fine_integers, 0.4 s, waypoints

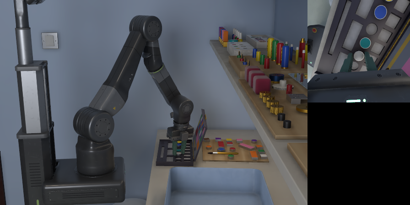R 414 241 27, -6 15 -99, 93 37 0, 31. Base. Camera 182 -1568 731, 7 97 -25, 100 -7 -2
41387,24063,2738,-16813,-24938,-1340,3127,0,0,0

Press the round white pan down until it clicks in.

41441,24044,3784,-16931,-25126,-1151,3127,-20,14,1
